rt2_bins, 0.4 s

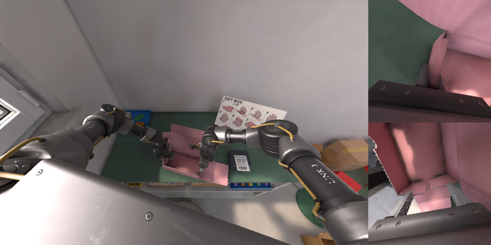R 427 -8 876, 0 1 -100, 100 1 0, 87. L 429 232 801, 24 1 -97, 3 -100 -1, 10. Base. Camera 117 22 1625, 60 18 -78, 29 -96 0

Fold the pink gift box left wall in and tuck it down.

0 128 126 140 127 128 128 51 128 128 122 128 127 127 237 128 128 128
